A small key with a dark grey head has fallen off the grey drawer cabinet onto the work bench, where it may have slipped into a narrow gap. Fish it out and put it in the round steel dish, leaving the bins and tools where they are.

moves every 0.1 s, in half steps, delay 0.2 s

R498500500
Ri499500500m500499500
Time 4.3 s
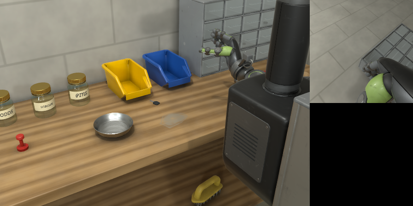C529 R541591509411482542545473585083t516498613i525600610m507602614r489602610l471598591e641601446

Ri497500500m499483499r499492502l500498501
Ri495500500m499459487r498467499l501481506
Ri494500499m500453466r499447479l502457498
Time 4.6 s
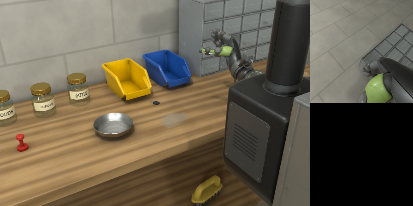C529 R541591509411482542545473585083t516498613i524600610m507601614r489601610l471597591e641601446

R499498498i495500499m500470463r500457457l503451476
Rm501489472r501480457l503469463
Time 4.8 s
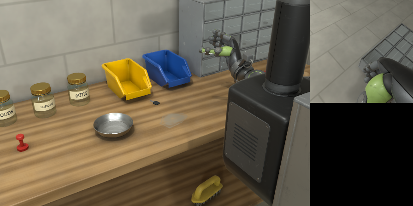C529 R541591509411482542545473585071t516498613i521600610m506571608r487578612l471585596e641601446

Rm501497489l501490472
Rm500498495l500501488
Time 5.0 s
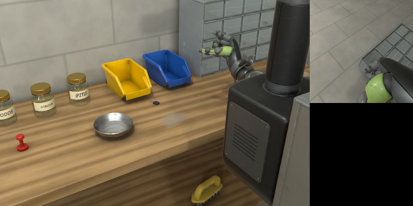C529 R541591509411482542545473585061t516498613i518600609m506552580r487545580l474547580e641601446

Rm500500497r500500497l500500495
R496500499t500501500i500498501
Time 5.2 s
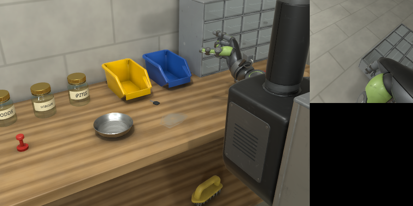C529 R541591509411482542545473585061t516498613i517600609m506550573r488546566l474544561e641601446

R482506496497502495500t500507500i500490498m500500499r500500499
R463518491490504489500t500510497i502482488
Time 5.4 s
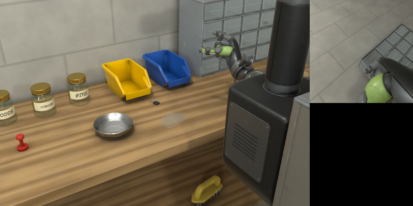C529 R541591509411482542545473585061t516498613i517600609m506550571r488546564l474544559e641601446

R444532487482506481500t501511493i502485488e436366582
R430542482477510476500t502512486i502491491e404362586
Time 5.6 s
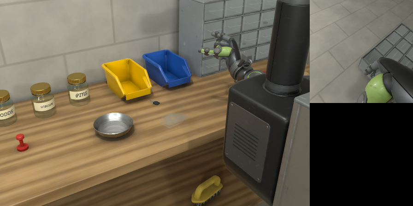C529 R539592509411484543545473585052t516502614i517592609m506550571r488546564l474544558e641600447

R427548479471512473500t502512487i500498498
R429550477470512470500t501510491i500496500
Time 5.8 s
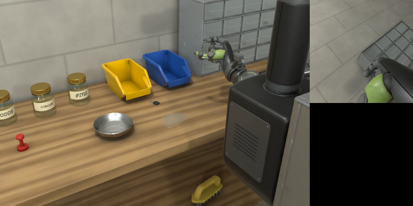C529 R534595508411493545546476586039t517510609i519581599m506550571r488546564l474544558e636587455

R437550479470512470500t499501501i500497500
R445550481470512470500t500497501i500499500
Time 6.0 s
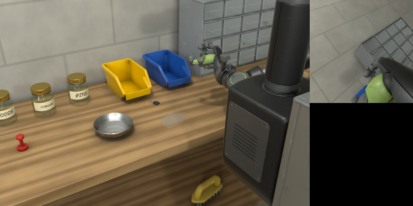C529 R527600506413505549547480586030t518518600i519579598m506550571r488546564l474544558e625576463

R451550482470512470500t500502498i500499500
R455548483470512470500t501502497
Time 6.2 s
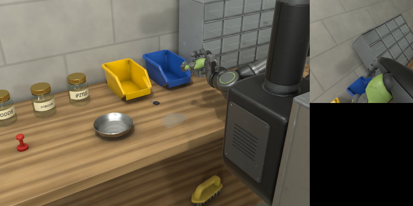C529 R521606504416518551549484586028t518519600i519577598m506550571r488546564l474544558e616570467

R459548484470510470500t500502498
R464546487470510470500t500502499i500499500
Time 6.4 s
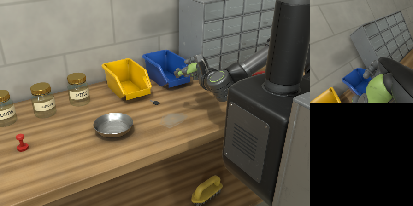C529 R517611503421531552551487585027t518520599i519577598m506550571r488546564l474544558e608567469

R467546490470510470500t501508498i501493498m500500498r500500498l500500499
R469544491470512470500t500503500i500500499m500501500r500501500l500500501
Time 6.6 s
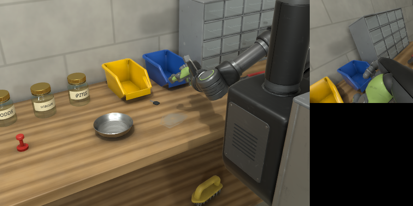C529 R513616501426544551553491584026t518521598i520576598m506550571r488546564l474544558e600566471

R469544493470512470500i500502500m500500501r500500501l500500501
R471542493470512470500m500500501r500500501
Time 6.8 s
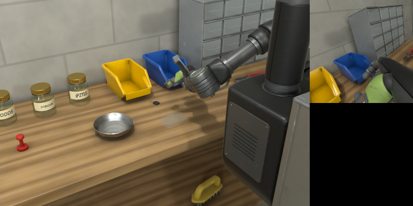C529 R510621501433556549555494583020t519525597i520573597m506550570r488546563l474544557e595565471

R470540495470512470500
R472538498470510470500
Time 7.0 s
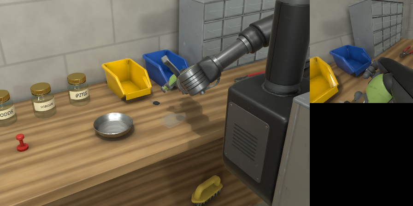C529 R507627500443569544559497581022t519525598i520576597m506550571r488546564l474544558e586565472

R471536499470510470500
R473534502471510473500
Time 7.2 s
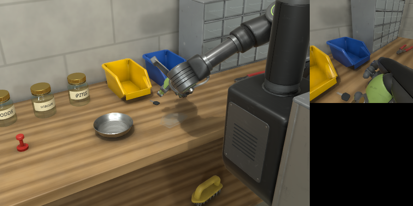C529 R505630500450576540561498579022t518524598i520576597m506550571r488546564l474544558e583565472

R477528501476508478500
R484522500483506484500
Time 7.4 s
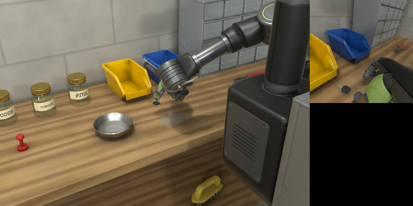C529 R503634500459585534564500577023t518524598i520576597m506550571r488546564l474544558e578567472

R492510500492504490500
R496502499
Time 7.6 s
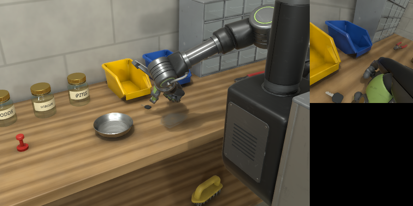C529 R501637500466590528566501575023t518524598i520576597m506550571r488546564l474544558e573569471

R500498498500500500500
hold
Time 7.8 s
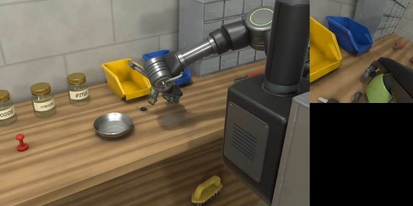C529 R500638500469591526567501574023t518524598i520576597m506550571r488546564l474544558e570570471

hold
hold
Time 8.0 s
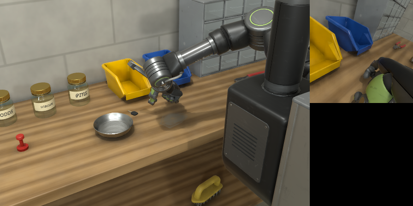C529 R500638500469591526567501574023t518524598i520576597m506550571r488546564l474544558e570570471

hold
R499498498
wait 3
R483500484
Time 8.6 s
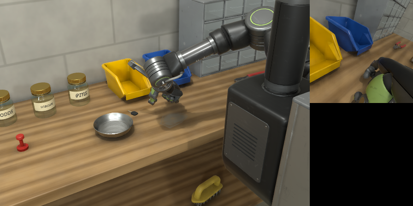C529 R500637500469591526567501574023t518524598i520576597m506550571r488546564l474544558e570570471

R464504471500502500500
R446506457
R441506455
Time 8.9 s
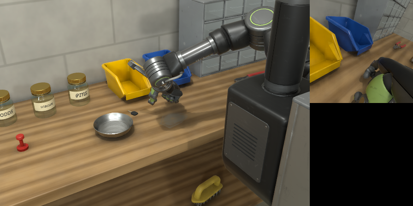C529 R499638499469591526567501574023t518524598i520576597m506550571r488546564l474544558e569570471

R446504459500502500500
R460504468
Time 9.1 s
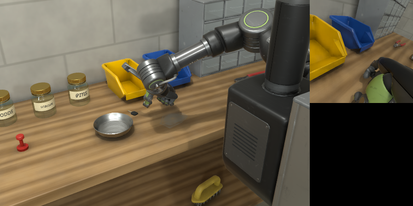C529 R495638496469591526567502574023t518524598i520576597m506550571r488546564l474544558e564571469

R476502480
hold
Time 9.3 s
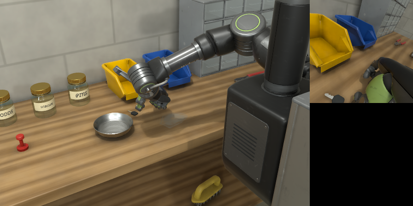C529 R489639492469591527568501574023t518524598i520576597m506550571r488546564l474544558e558572467

hold
hold
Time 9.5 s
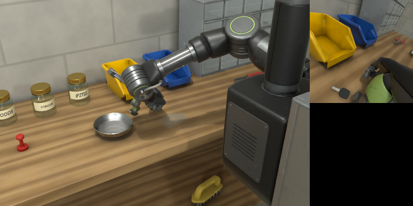C529 R486639489470591527568501573023t518524598i520576597m506550571r488546564l474544558e555573465

hold
R484506507500496500500
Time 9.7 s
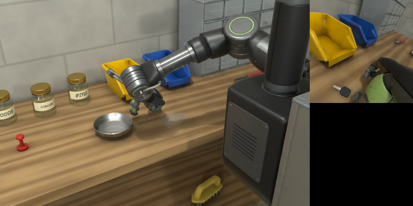C529 R486639489469591527568502573023t518524598i520576597m506550571r488546564l474544558e555573465

R468516513502492500500
R463526516
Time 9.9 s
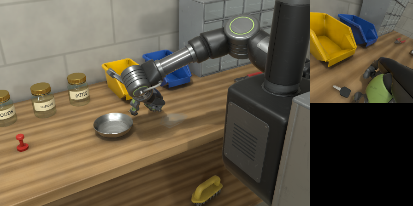C529 R486639489469591527568502573023t518524598i520576597m506550571r488546564l474544558e555573465

R473526512
R485516505
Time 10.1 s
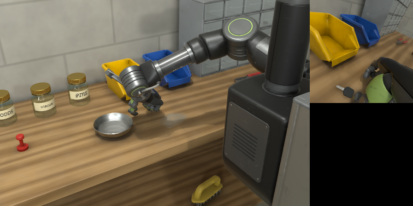C529 R483641491469591526566501575023t518524598i520576597m506550571r488546564l474544558e553575465

hold
hold
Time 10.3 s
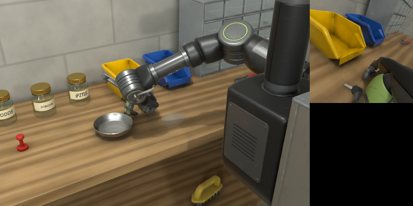C529 R480644492469591526566501575023t518524598i520576597m506550571r488546564l474544558e551577464

R500498498500500500500
hold
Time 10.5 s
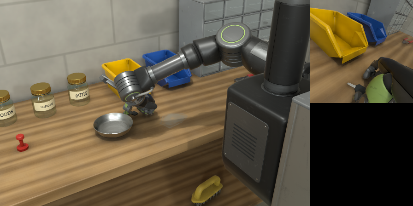C529 R479644492468591526566501576023t518524598i520576597m506550571r488546564l474544558e550578463

hold
R500502498
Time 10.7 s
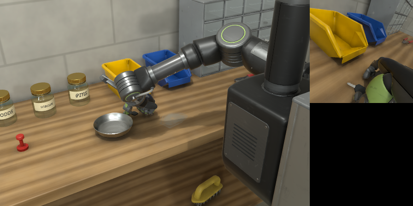C529 R480644492468591526565501576023t518524598i520576597m506550571r488546564l474544558e550578463

R502506499
R502510500
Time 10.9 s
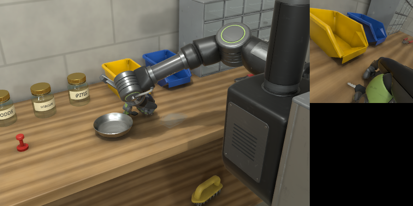C529 R479644492469591526566501576023t518524598i520576597m506550571r488546564l474544558e550578463

R500508500
R500508498
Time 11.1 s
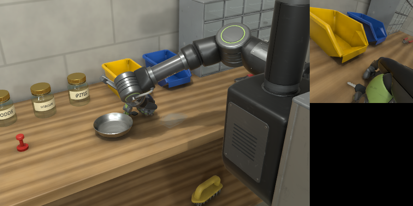C529 R480645492469591526566501576023t518524598i520576597m506550571r488546564l474544558e550578463

R499508496
R501508496498500500500
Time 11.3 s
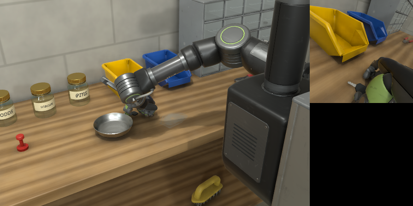C529 R480646493469591526566501576023t518524598i520576597m506550571r488546564l474544558e550579463

R500498498500500500500
hold
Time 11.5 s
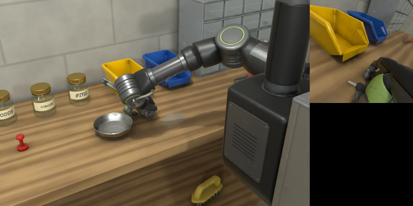C529 R479646492468591526566501575022t519525597i520576597m506550571r488546564l474544558e550579463

hold
hold
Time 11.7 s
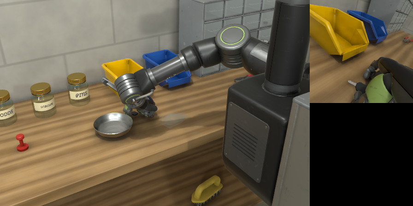C529 R480646492468591526566501575022t519525597i520576597m506550571r488546564l474544558e550579463

hold
hold
R500498498498500500500t500505500i500495500
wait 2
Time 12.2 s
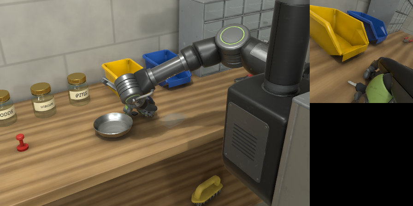C529 R480646492468591526566501575022t519525598i520576597m506550571r488546564l474544558e550579463

Ri501495500
Rt500501500
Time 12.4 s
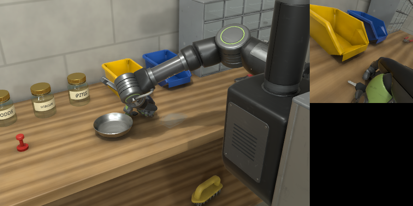C529 R480646492469592525566502575016t519528598i520572597m506550571r488546564l474544558e550579463

Rt500502500i501495500
Rt500503500i501495500
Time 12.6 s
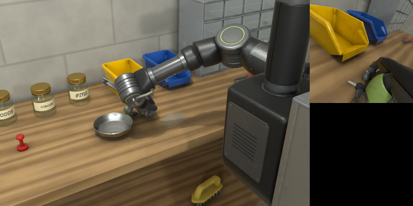C529 R480646492469592525566502575014t519530598i521570597m506550571r488546564l474544558e550579463

Rt500504499i501495499
Ri500495499
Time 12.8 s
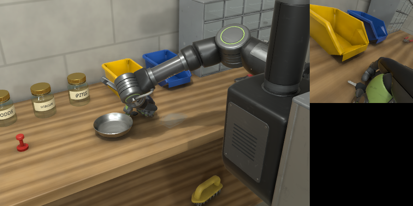C529 R480646492469591525566502575012t519531598i521567597m506550571r488546564l474544558e550579463

Rt500503500i500495499
Rt500500499i500498499l500500499
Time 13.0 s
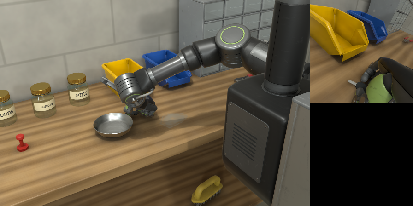C529 R480646492469591525566502575008t519533597i522564597m506550571r488546564l474544558e550579463

R500500498t501503498i501497498m500500498r500500498l500500498
R500502498m500499497l501500498
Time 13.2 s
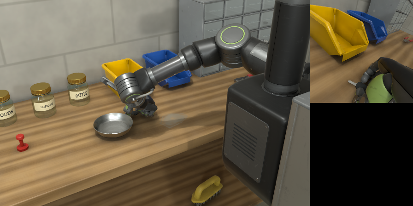C529 R480646492468591525566502575008t519532598i521563597m506550571r488546564l474544558e550579463

Rt500505498i500496498r500500498l501500498
R500502498m500500497r500500498l501500498
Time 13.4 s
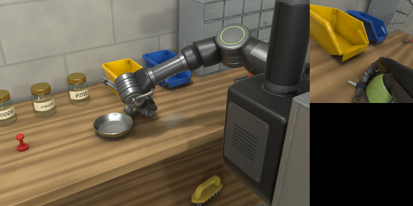C529 R480646492468591525566502575008t519532598i522563597m506550570r488546563l474544557e550579463

Rm500500497r500500498l500500498
Ri501495498r500500498l500500498
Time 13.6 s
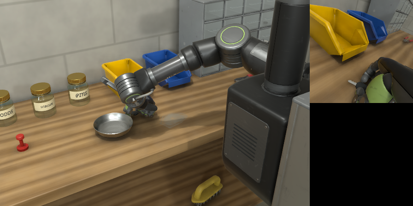C529 R480646492468591525566502575007t519533598i521564597m506549568r488546562l475544556e550579463

Rm500500497r500500498l500500498
hold
Rr500500498
hold
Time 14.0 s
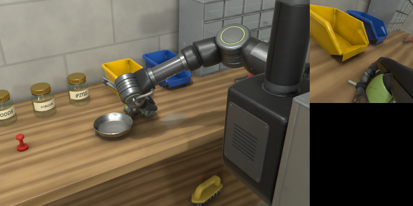C529 R480646492468591525566502575008t519533598i521564597m506550564r488546559l475544554e550579463

hold
R500484500
R499468498
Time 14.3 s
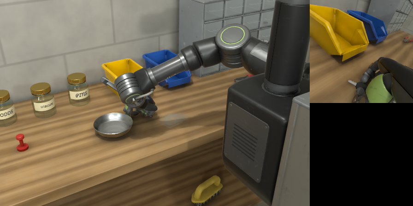C529 R480646492468591525566502575008t519533598i521564597m506550564r488546558l475544553e550579463

R497454497m500501499r500501499l500501499
R496454493500496498500
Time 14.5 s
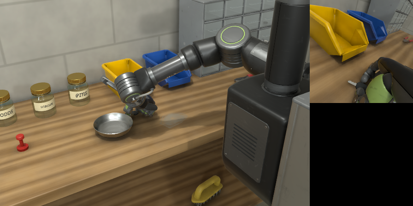C529 R480645492469592525566502575008t518533598i521564597m506550564r488546558l475544553e550578463

R491454484501486496500
R486454474499476496500
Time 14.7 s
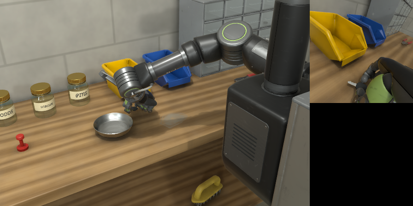C529 R479641492468591525566502576008t518533598i521563597m506550563r488547557l475544552e551576463

R479466468499470494500
R475476465497466493500
